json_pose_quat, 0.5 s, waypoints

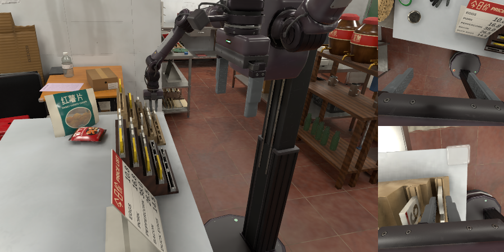R 326 -600 64, 0 0 -100, -99 11 0, 19. L 405 451 547, 0 0 -100, 0 -100 0, 110. Base. Camera 664 895 743, -31 -83 -46, -94 34 3
{"right": {"position": [0.326, -0.600, 0.064], "rotation": [0.000, -0.668, 0.744, 0.002], "gripper": 0.019}, "left": {"position": [0.405, 0.451, 0.547], "rotation": [0.000, 1.000, 0.000, -0.001], "gripper": 0.110}, "base": [0.000, 0.000, 0.000]}

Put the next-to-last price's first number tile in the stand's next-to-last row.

{"right": {"rotation": [-0.001, -0.668, 0.744, -0.002], "gripper": 0.000}}
